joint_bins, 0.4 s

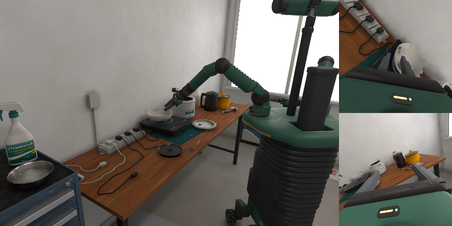R joints 39 47 15 143 117 79 -3, 490 -134 255, 80 60 -8, 58 -80 -15, 110. L joints 89 49 43 99 65 -23 123, 410 747 222, 39 62 -68, 91 -18 36, 34. Torso joints 643. Base. Camera -1209 893 748, 94 -10 -33, -10 -99 2

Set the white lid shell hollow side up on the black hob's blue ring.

done
